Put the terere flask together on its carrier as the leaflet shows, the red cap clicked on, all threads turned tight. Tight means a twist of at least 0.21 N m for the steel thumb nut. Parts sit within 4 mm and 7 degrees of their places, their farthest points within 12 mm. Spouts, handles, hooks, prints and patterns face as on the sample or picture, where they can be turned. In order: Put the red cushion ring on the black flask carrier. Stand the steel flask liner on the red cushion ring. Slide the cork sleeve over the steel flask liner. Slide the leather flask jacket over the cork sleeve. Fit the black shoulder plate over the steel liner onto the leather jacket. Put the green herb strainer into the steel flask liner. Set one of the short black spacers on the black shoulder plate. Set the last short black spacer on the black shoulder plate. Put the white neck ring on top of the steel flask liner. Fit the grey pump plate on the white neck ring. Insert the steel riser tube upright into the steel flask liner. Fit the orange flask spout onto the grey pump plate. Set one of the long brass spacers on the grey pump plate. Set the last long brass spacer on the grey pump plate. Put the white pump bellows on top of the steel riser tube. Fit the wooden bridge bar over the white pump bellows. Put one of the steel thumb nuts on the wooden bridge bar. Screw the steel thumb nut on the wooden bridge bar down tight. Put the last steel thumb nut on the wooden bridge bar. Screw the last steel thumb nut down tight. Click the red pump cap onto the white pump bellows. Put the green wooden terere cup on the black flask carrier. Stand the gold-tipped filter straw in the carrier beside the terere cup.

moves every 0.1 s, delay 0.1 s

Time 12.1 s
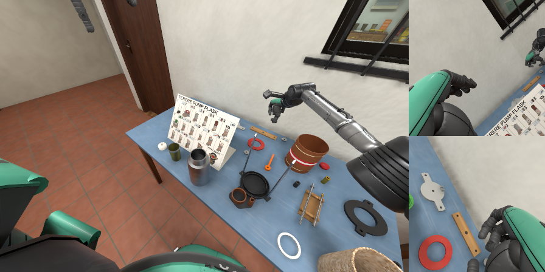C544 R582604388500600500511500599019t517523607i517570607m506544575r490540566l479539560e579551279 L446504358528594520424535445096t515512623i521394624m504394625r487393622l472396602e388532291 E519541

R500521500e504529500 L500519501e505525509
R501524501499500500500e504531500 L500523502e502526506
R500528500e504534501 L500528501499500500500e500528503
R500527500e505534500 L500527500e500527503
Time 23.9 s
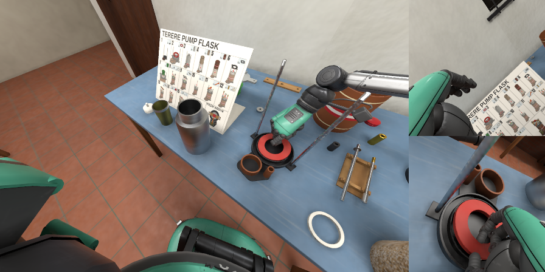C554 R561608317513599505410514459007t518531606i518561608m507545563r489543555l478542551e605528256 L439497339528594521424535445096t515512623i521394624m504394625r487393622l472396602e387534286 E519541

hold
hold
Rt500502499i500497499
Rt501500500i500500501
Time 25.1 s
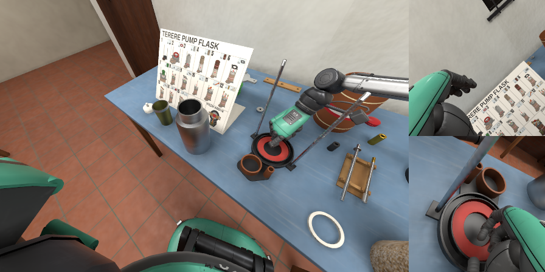C554 R561609317513599505410514459016t517525607i517568608m507544566r490542558l478541553e605529256 L439497339528594521424535445096t515512623i521394624m504394625r487393622l472396602e387534286 E519541

R500495500t500500499m500500506r500500504l500500503
R500485500l500500502
R500477500r500500502e502487497
R500475500r500500502
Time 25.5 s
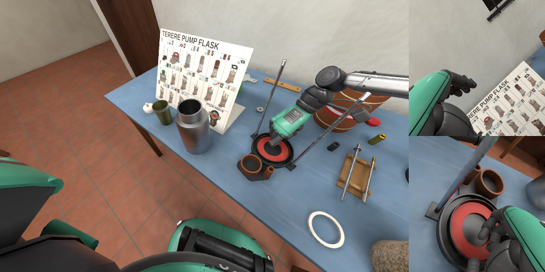C554 R561607317513599506410514459017t517524606i517569608m507544574r490541564l478540557e605528256 L439497339528594521424535445096t515512623i521394624m504394625r487393622l472396602e387534286 E519541

R500481499l501500501
R500490500r500499501
hold
Rl500499501
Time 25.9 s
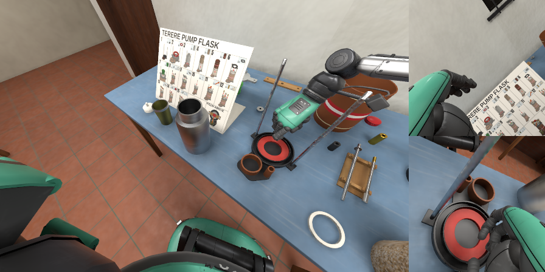C554 R561598317513599506410514459017t517524606i517569608m507544574r490541566l478540559e606524254 L439496339528594521424535445096t515512623i521394624m504394625r487393622l472396602e387534286 E519541

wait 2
Ri500501500
Rt500498504i500504506m499500505
Rt501489514i501515515m499504523
Rt502477517i503527516m498528543
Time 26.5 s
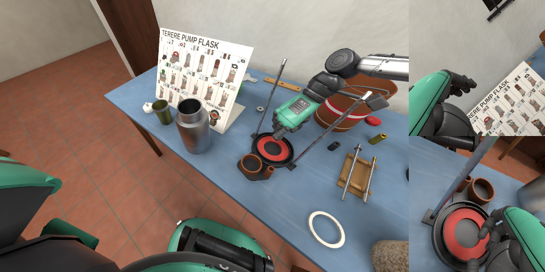C554 R561599317513599505410514459020t517523609i517572612m506543578r490540566l478539560e606524255 L439496339528594521424535445096t515512623i521394624m504394625r487393622l472396602e387534286 E519541

Rt501469511i503527509m499552542
Rt498477503i506519501m500554525
Rm503533506
Rt497495499m502516500
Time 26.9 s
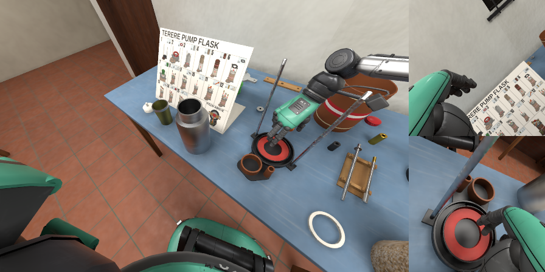C554 R561599317513599505410514459095t517491624i522604625m505597626r490540566l478539560e606524255 L439496339528594521424535445096t515512623i521394624m504394625r487393622l472396602e387534286 E519541

hold
Rt499498500m500503500
hold
R500499500t500506502i500498501m500498500
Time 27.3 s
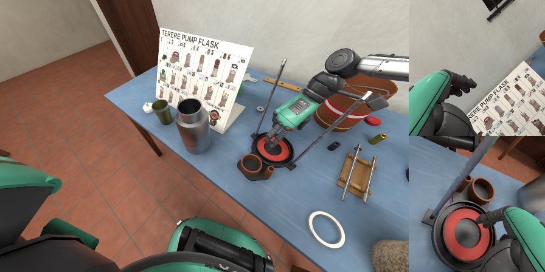C554 R561599317513599505410514459096t515488623i524605625m506606625r490540566l478539560e606524255 L439496339528594521424535445096t515512623i521394624m504394625r487393622l472396602e387534286 E519541

R500490500t500508502i500495501m500495500
R500478500t500504501m500495500
R500461499499500501500t500503500i500495500m500495500e501485496
R500447500t500502500i500499500m500499500e500478494
